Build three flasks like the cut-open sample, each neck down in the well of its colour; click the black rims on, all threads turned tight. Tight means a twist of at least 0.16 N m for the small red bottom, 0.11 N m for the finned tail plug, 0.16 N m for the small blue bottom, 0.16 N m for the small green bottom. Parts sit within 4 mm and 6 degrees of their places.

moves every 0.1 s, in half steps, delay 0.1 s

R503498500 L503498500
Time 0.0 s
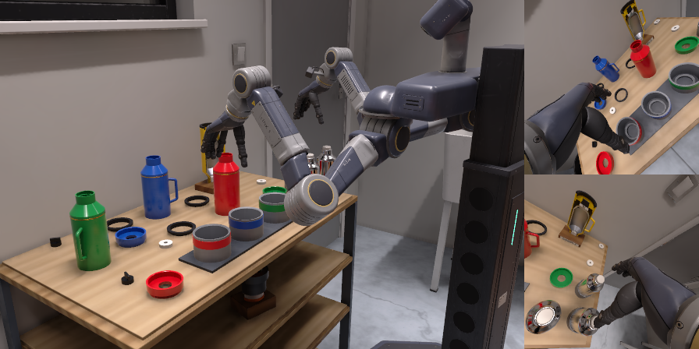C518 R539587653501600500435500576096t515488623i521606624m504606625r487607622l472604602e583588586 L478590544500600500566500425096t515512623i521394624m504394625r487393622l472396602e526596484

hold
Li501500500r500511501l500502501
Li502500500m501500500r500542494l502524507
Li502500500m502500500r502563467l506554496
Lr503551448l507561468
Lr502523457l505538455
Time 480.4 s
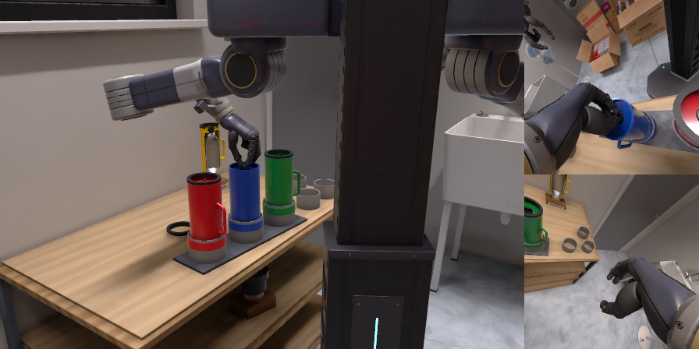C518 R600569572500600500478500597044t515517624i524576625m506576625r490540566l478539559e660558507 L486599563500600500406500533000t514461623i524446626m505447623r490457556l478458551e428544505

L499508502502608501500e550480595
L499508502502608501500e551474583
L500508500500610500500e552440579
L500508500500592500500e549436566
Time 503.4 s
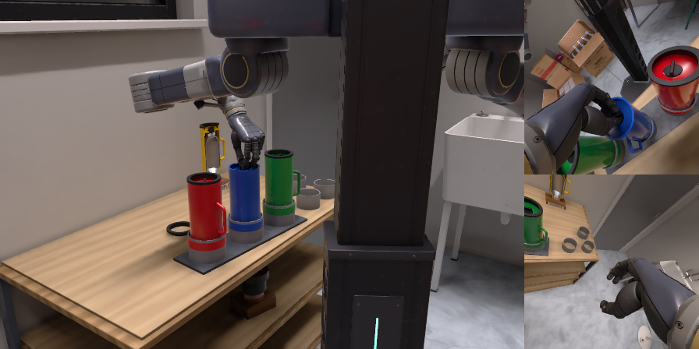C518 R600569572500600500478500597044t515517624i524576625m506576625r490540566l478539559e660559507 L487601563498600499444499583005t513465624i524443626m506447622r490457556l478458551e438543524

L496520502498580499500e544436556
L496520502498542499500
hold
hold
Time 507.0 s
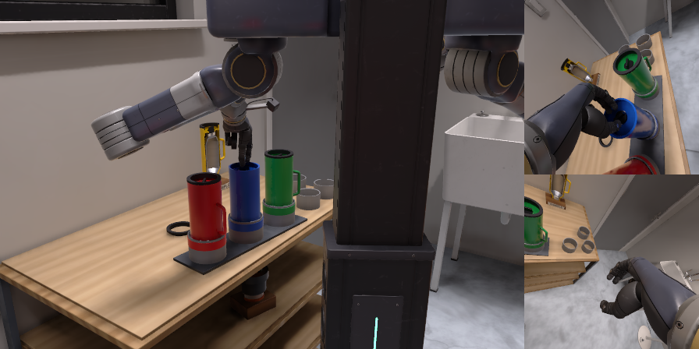C518 R600569572500600500478500597044t515517624i524576625m506576625r490540566l478539559e660559507 L486597564497600499499499400020t516471625i524436625m506436626r490460566l478460559e429561486

L500516497
L498518496
L498516496
L500512497
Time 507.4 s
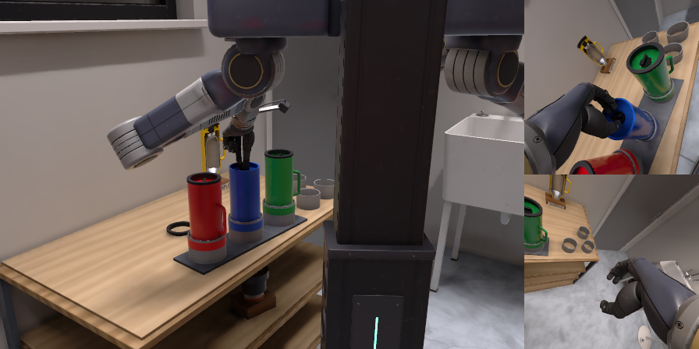C518 R600569572500600500477500597044t515517624i524576625m506576625r490540566l478539559e660559507 L486599564497600499524500403020t516471625i524436625m506436626r490460566l478460559e433566491

hold
hold
Lt499500499
Lt500494499i500503500m500505499
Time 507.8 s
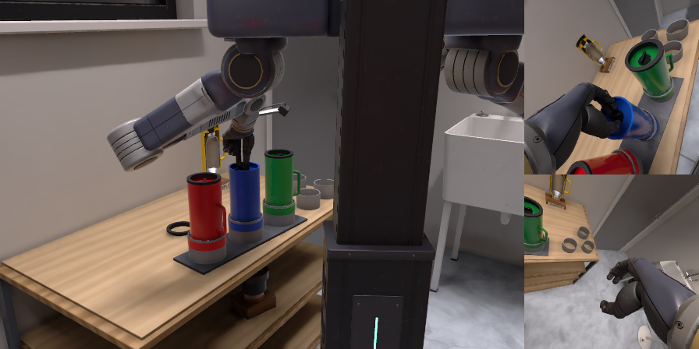C518 R600569572500600500478500597044t515517624i524576625m506576625r490540566l478539559e660559507 L486601564497600499524500403020t515471625i524436625m506436626r490460566l478460559e433567490

Li500504501m500506500
Lt500495500i500504500
Lt500496500i500505500m500499500
Lt500501500i500506500m500499499
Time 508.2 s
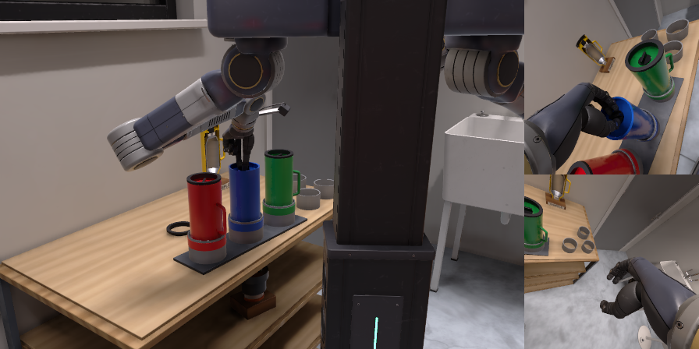C518 R600569572500600500478500597044t515517624i524576625m506576625r490540566l478539559e660559507 L486601564496600499524500403013t515467625i524439626m506439626r490460566l478460559e433567490

hold
Li499507500
Lt500498500m500501500
L500502497t502478492i498511495m499510496r500499499l501500499
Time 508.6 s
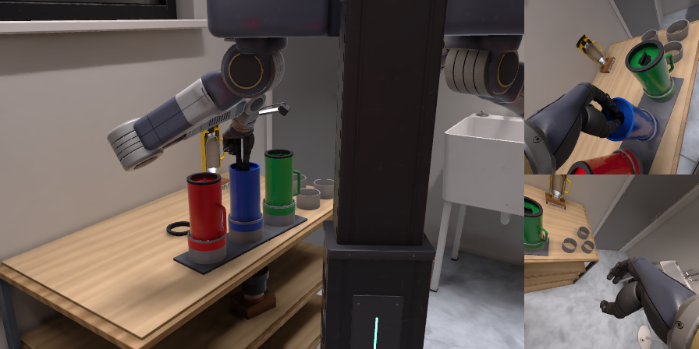C518 R600569572500600500478500597044t515517624i524576625m506576625r490540566l478539559e660559507 L486600564497600499524500403013t515469625i524444627m506438625r490460566l478460559e433567490

Lt505459480i496519490m499518491r500500497l501500498
Lt508449467i494526484m499523486l501500497
Lm499519489r500500497
L500504497t507456470i498533482r500500497l500500498
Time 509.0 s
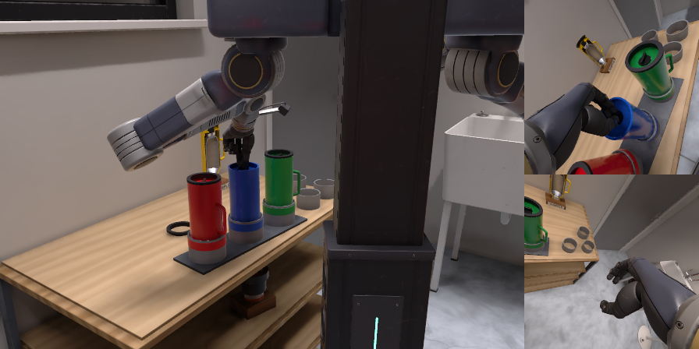C518 R600569572500600500478500597044t515517624i524576625m506576625r490540566l478539559e660559507 L486600564496600500524500403002t516461623i520441627m506447622r490460563l479460557e433567490

L500514497r500500497l500500498
L500522497t505457471r500500497l500500498
L501524496t506456470i495531484r500500497l500499498
hold
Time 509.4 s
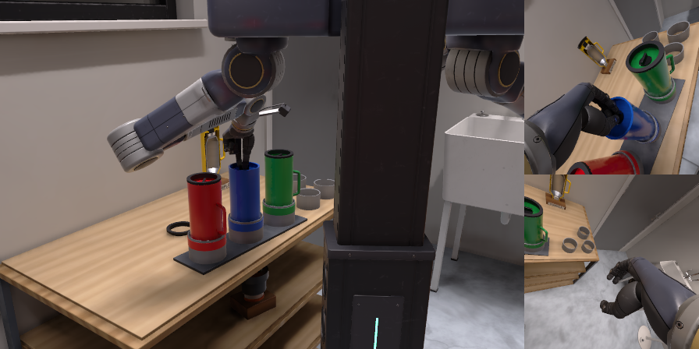C518 R600569572500600500478500597044t515517624i524576625m506576625r490540566l478539559e660559507 L486601564496600501524502403002t517461623i523442626m505447622r490460560l479460554e434567490

Lr500499498l500499498
hold
hold
L498524496493522500500r499499499l500499499
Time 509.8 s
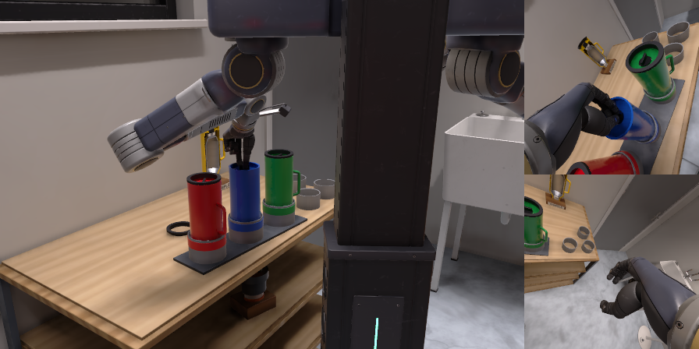C518 R600569572500600500478500597044t515517624i524576625m506576625r490540566l478539559e660559507 L486601564496600502524503403001t517461623i523442627m505446622r490459557l478459552e434567490

L498524496493546500500
L498524496493554500500e471454465
L496524495493552500500r500498499
L495522497493532500500
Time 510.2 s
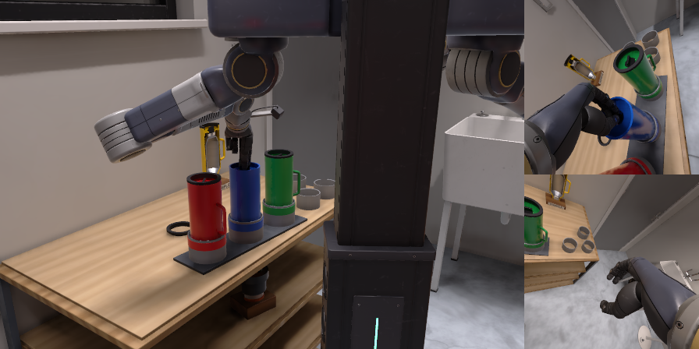C518 R600569572500600500478500597044t515517624i524576625m506576625r490540566l478539559e660559507 L487601564495600502491502400001t517461623i523442627m505447622r490459557l478458551e429561485

hold
hold
hold
L497524493492538501500
